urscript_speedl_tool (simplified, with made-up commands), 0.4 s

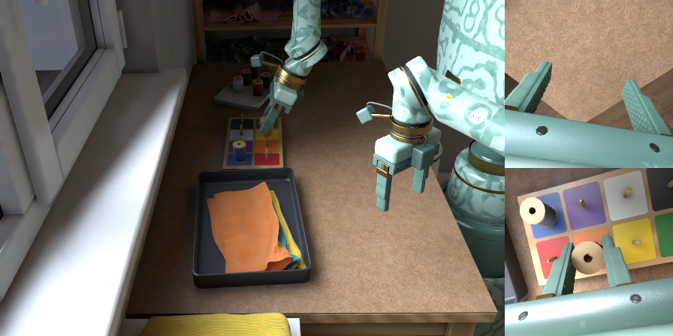R 13 639 1172, -44 90 1, 3 0 100, 29. L 248 588 811, 1 100 0, 82 0 57, 80. Base. Camera 715, -1 54 84, 100 3 0

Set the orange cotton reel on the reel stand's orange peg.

right: speedl(in_tool([-0.009, 0.002, 0.020, 0.00, 0.00, 0.00]), a=5)
right: rq_move(198)
left: speedl(in_tool([0.000, 0.000, 0.000, 0.00, 0.00, 0.00]), a=5)
left: rq_move(70)
set_base([0.000, 0.000, 0.000])
